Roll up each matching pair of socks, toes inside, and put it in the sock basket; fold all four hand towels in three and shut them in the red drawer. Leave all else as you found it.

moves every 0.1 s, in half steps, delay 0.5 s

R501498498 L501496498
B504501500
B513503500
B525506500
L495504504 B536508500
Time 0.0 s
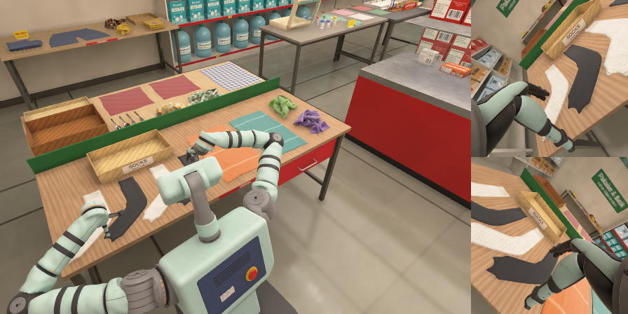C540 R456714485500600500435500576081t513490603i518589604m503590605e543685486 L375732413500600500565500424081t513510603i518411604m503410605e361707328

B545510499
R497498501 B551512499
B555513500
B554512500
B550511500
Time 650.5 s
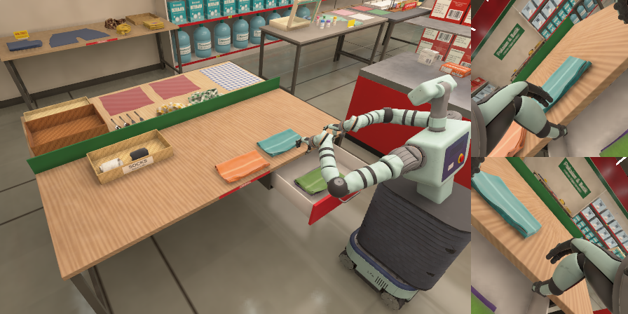C540 R640753595488598518443479579048t513509604i518570605m503570605e725723605 L596753563488598517557521421049t513492605i518431605m503430605e616728463

hold
hold
B500505500
B500513500
L498498496 B500522500
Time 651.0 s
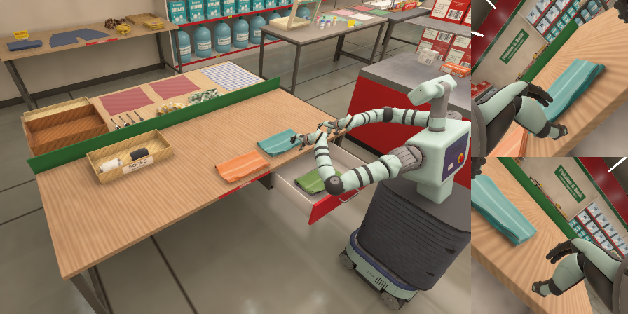C540 R635754602485597521443474578048t513509604i518570605m503570605e725722605 L591753570484597521556526422049t513492605i518431605m503430605e615732469

B500532500
B501540500
B501547500
B500554500
B500559500
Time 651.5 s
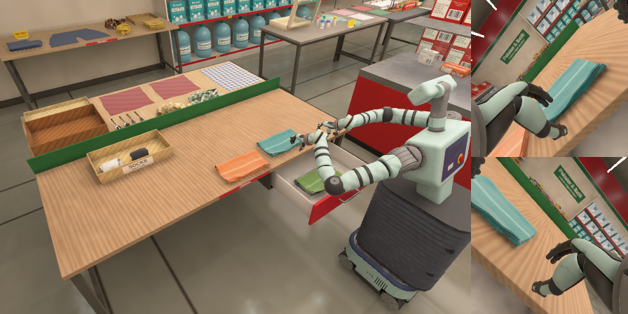C540 R634754601484596521443474578048t513509604i518570605m503570605e723722604 L590753569484596521556527422049t513492605i518431605m503430605e613732467

B501563500
B501567500
B501568500
B501568500
B501567500
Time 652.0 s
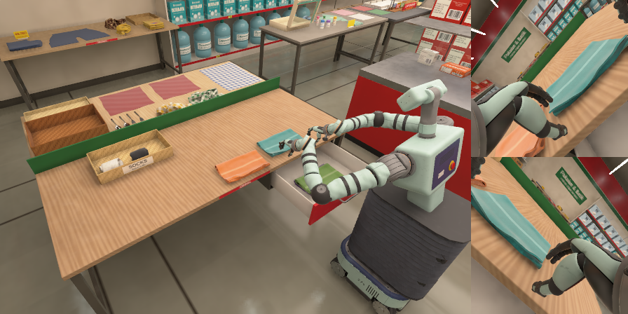C540 R615754588484597521443474578048t513509604i518570605m503570605e704722590 L571753555484596521556527422049t513492605i518431605m503430605e594732454

B501565500
B500561500
B500556500
B501550500
B501543500
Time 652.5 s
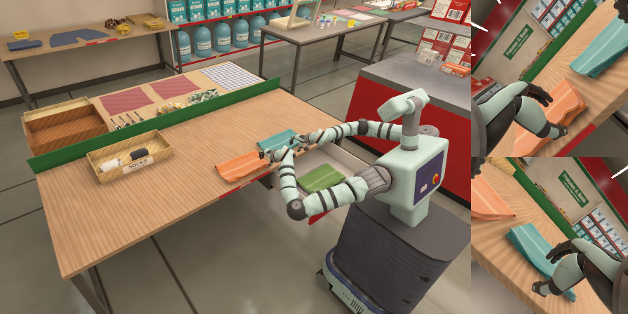C540 R585754566484597521443474578048t513509604i518570605m503570605e674722569 L540753533484596521556527422049t513492605i518431605m503430605e565732433

B500535500
B500526500
B500517500
B500508500
hold
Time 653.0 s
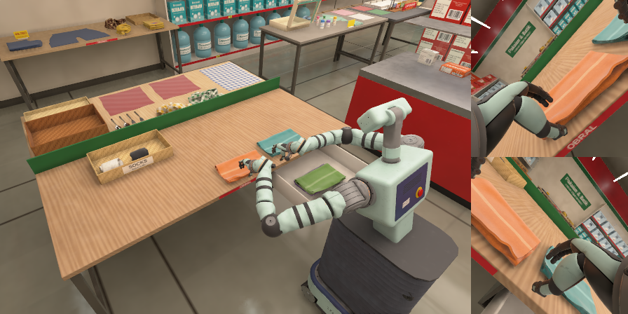C540 R558754547484596521443474578048t513509604i518570605m503570605e648722550 L514753514484596522556527422049t513492605i518431605m503430605e538732414

hold
hold
hold
R497500501 L494500501
R497504505 L489504509
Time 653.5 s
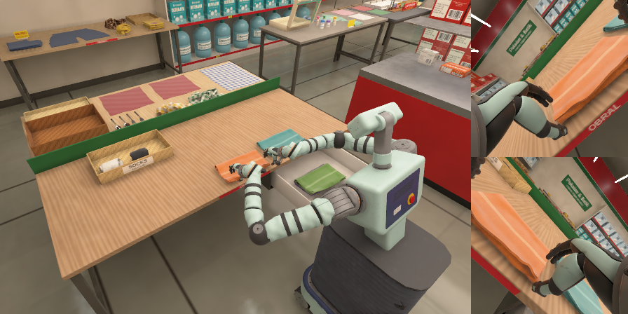C540 R548754539485596521443474578048t513509604i518570605m503570605e638722543 L504753507484596522556527422049t513492605i518431605m503430605e528732407

R494510508498500499500 L485512514498500499500
R490516510 L483516518
R489520509 L482522519498500499500
R490524510500500500500 L483528518
R495528511 L488530514
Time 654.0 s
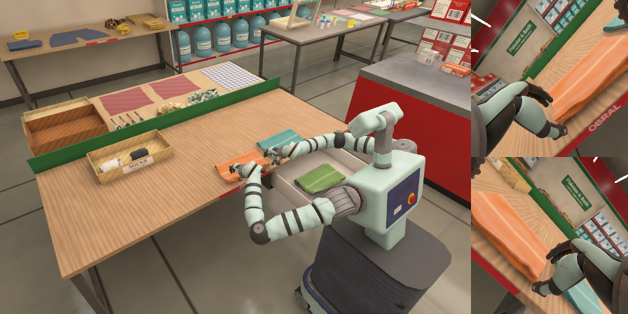C540 R548754540484596521443474578048t513509604i518570605m503570605e638722542 L503754507484596522556527422049t513492605i518431605m503430605e528732407

R496528509 L492528512
R498522506 L497522508
R501516503 L499516504
hold
hold
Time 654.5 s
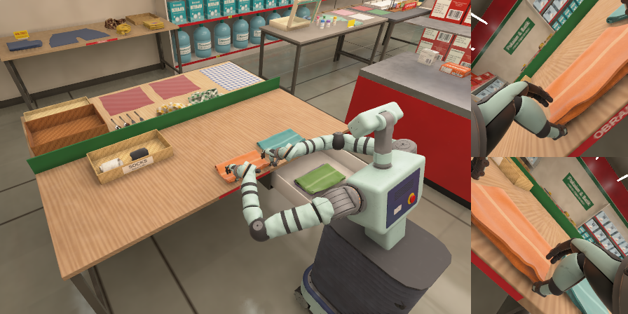C540 R545760543486597520443475578048t513509604i518570605m503570605e636723540 L498760512486597520556525421049t513492605i518431605m503430605e529735412

L503498499
hold
Rt500503500i500497500m500497500 Lt500497500i500503500m500503500
R502498501t500505500i500495500m500495500 L502498501t500495500i500505500m500505500
R501498503t500505500i500495500 L501498503i500505500m500505500
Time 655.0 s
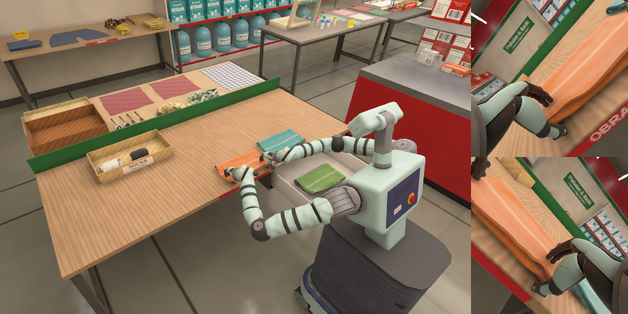C540 R544766544485597520443475578048t513509604i518570605m503570605e636725539 L497766514485597520556525421049t513492605i518431605m503430605e530739415

R501498503t500505500i500495500m500495500 L501496503t500495500i500505500m500505500
R501496503t500504500i500495500m500495500 L501496503t500496500i500505500m500505500
R501496503t500504500i500495500 L501496503t500496500i500505500m500505500
Rt500504500i500495500m500495500 L501496503t500496500i500505500m500505500
R502498501t500504500i500495500m500495500 L501496503t500496500i500505500m500505500
R501498503t500504500i500495500m500495500 L499496502t500495500i500505500m500505500
Rt500504500i500495500m500495500 L499496502t500495500i500505500m500506500
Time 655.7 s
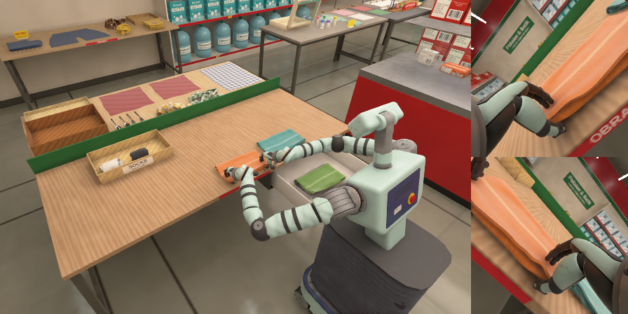C540 R543766545485597520443475578039t513514604i518564605m503565605e636725539 L496766515486597520557525421039t513487605i518436605m503435605e530739415

R502498501t500504500i500494500m500495500 L501498503t500495500i500506500m500506500
R501498503t500505500i500494500m500495500 L501498503t500495500i500506500m500506500
R501498503t500505500i500494500m500495500 Lt500494500i500506500m500506500
R501498503t499505500i500493500m500494500 L502498501i500507499m500507499
Rt499505500i500493500m500494500 L501498503t500494499i500507499m500507499
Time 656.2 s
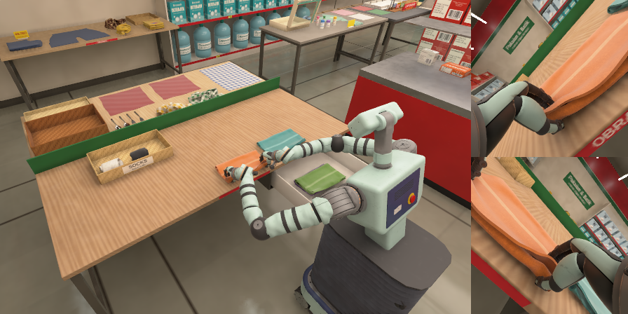C540 R543766546485597520443475578027t513519604i518557605m503559605e635725539 L496766516485597520556525421027t513482605i518442606m503442606e530739416

R501498503t499506499i500492499m500494499 L501498503t500493499i500507499m500507499
Rt499507499i500491498m500493499 L501500503m500507499
R501500503t499507499i500491498m500493499 L501500503t500498499i500506499m500503499
Rt499502499i500496499m500493499 L499500502i500507499m500501499
R502500501m500493499
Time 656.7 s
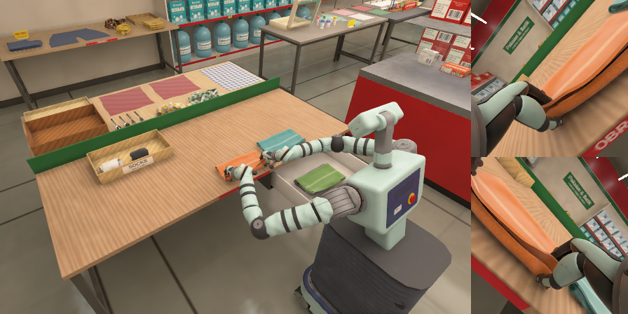C540 R542766547485597520443475578016t514523605i518551606m503553606e635725538 L495766517485597520556525421015t513476605i518449606m503448606e530739417

Rt500508498i499494498m500496498 L502500501i500507498
Rt500517496i499489496m501494497 Lt500492498i499504498m500502499
Rt502525492i498484493m501492495 Lt501483496i499509496m500505498
Rt502526490i498483492 Lt502476492i498513494m501507497
Rm500491495 Lt502475491i498515493m501508497
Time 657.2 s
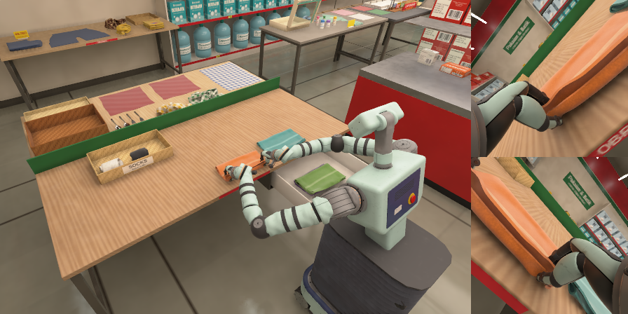C540 R542766547485597521443475578009t513525605i518545606m503548607e635724538 L495766517485597520556525421011t513477605i518454606m503452606e530739418

Li499515493
hold
hold
R503496502 L503496499i498515493
R502490501 L502490501t501477491m500508496
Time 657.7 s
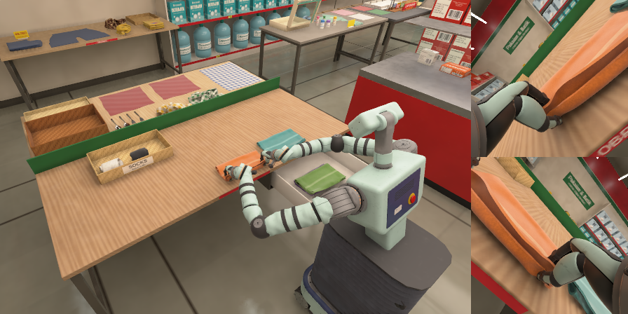C540 R542766548485597521443475578005t514527605i519544606m504546606e635724538 L495766518485597520557525421008t513475605i517456606m503453605e530739418

R502484501 L502482501i498516493
R502476501 L501476498
R502470504e496480502 L501470498m500507497
R502466504 L502466501
R501468503 L502466501
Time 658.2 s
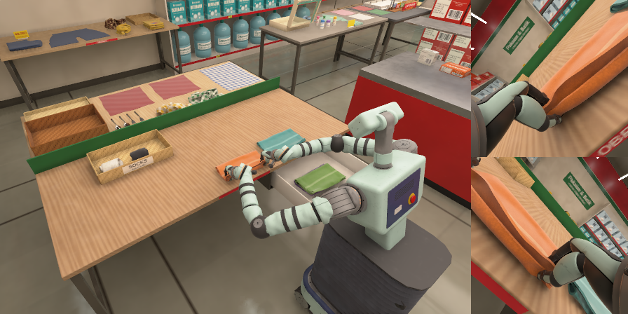C540 R541766548485597520443475578005t514528605i519544606m503546606e635724538 L495766518485597520556525421006t514474604i518456605m504454605e530739418

R501470503 L502470501t501476491m500508497
R502476501 L502476501
R502482501 L503480499
R503488499 L503486499i497516493m501508496
hold
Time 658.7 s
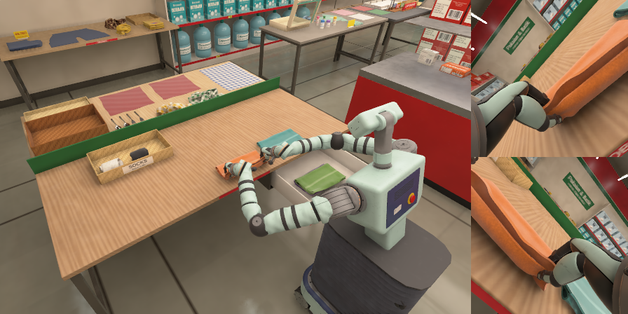C540 R541760548485597520443475578004t514528605i519544606m503545605e634721539 L494760518485597520557525421005t514474605i519457606m504455605e528736419

hold
Lt501474490i497516492m500508496
hold
hold
hold
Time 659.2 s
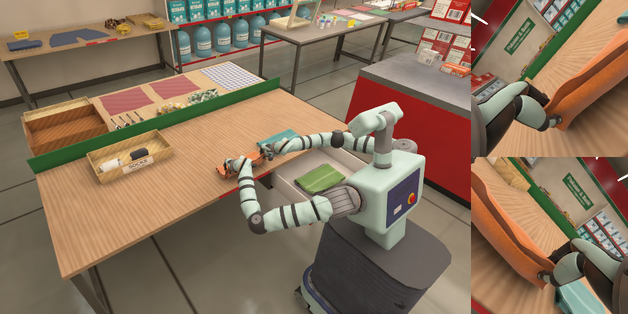C540 R540755549485597520443475578004t514528605i519544606m503545605e634718539 L494755518485597520557525421005t514474605i519457606m503456605e527734419

R499488504 L502486501
R496476509 L499476504
R495464511 L498466506
R494458513 L498456506
R495450511502500501500 L499448504502500501500
R498444506 L502444504
R507438500 L508438498
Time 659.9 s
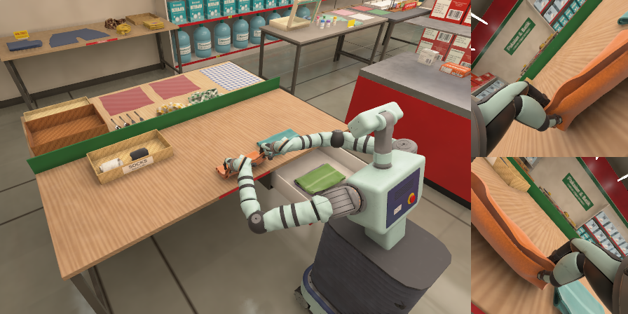C540 R540754550485597520443475578004t514528605i519544606m503545605e634718539 L494754519485597520557525421005t514474605i518458605m503456605e527733420

R513436495e501468506 L512434493
R518438488e503470507 L517438490
R523448484e506480509 L523448484
R528464480 L528464480
R536480479 L533478479
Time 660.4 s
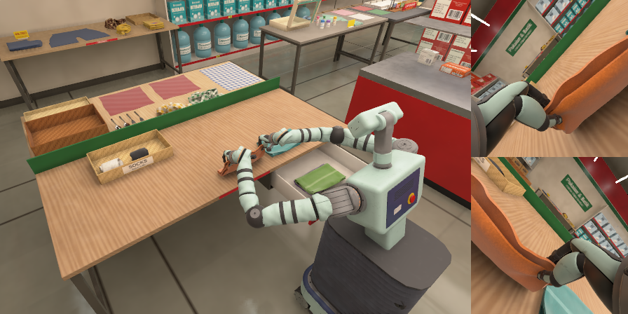C540 R538741552485597521443474578004t514528605i519544606m503545605e632712538 L493742520485597521556526422005t514474605i518458605m503456605e525728423

R547488476 L545486477
R554490474 L556488475
R561490474498500499500 L561490474498500499500
R565492476 L563492475
R562496484e531504526 L560494483
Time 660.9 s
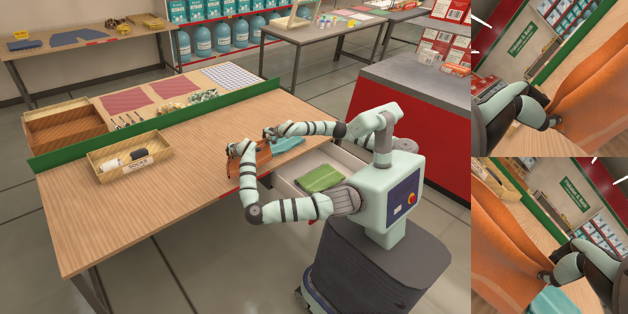C540 R543729549485597521443474578004t514528605i519544606m503545605e634706542 L498729516485597521556526422005t514474605i518458605m503456605e524721421

R557498490 L557496490
R555500497 L554496498
R554500503 L555498504
R556500507 L558498508
R560502512 L558500510
